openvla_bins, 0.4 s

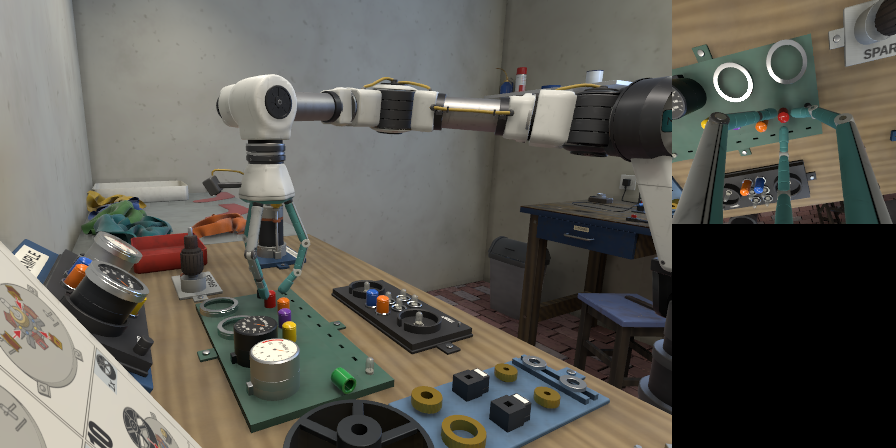R -108 105 661, -1 98 21, 26 -20 95, 25, tips 0 -19 199, 17 9 200, -17 9 199. Camera 1126, 1 -98 -20

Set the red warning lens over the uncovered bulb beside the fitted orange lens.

128 133 129 128 128 128 37 128 128 128 128 128 128 128 128 128
